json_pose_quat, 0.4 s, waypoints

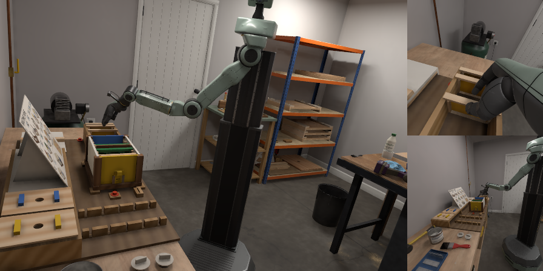R 248 -732 168, 30 -31 -90, -74 -67 -2, 11, tips 20 35 149, 20 78 151, 8 52 90, -13 48 79. Base. Camera 1653 257 679, -92 -25 -29, -31 94 15
{"arm": {"position": [0.248, -0.732, 0.168], "rotation": [0.080, 0.890, -0.399, 0.204], "gripper": 0.011, "thumb": [0.020, 0.035, 0.149], "index": [0.020, 0.078, 0.151], "middle": [0.008, 0.052, 0.090], "ring": [-0.013, 0.048, 0.079]}, "base": [0.000, 0.000, 0.000]}

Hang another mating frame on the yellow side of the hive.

{"arm": {"position": [0.244, -0.737, 0.155], "rotation": [0.083, 0.890, -0.400, 0.205], "index": [0.021, 0.077, 0.150]}, "base": [0.000, 0.000, 0.001]}
